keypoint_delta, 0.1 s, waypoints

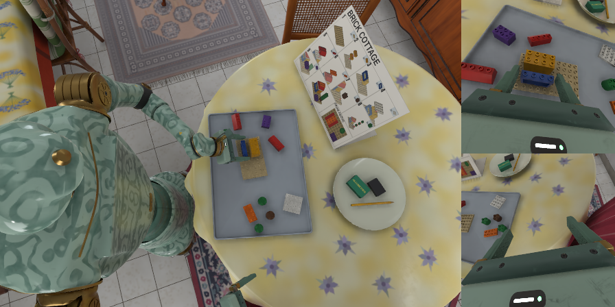R 93 873 -208, 70 64 30, 40 0 -92, 110. L 58 986 276, 77 62 14, 18 1 -98, 73. Base. Camera 1039, 1 97 25, 100 -1 0

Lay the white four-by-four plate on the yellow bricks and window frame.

R499500500501501500500501500 L511473488500500500500500499 B501500500
